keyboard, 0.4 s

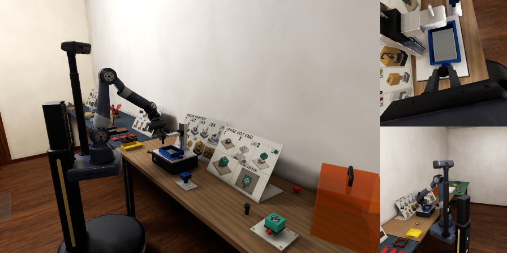R -191 480 1442, 38 85 -36, -70 1 -72, 24. Base. Camera 649, 0 27 96, 100 1 0

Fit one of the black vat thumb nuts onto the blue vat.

> f6 x24
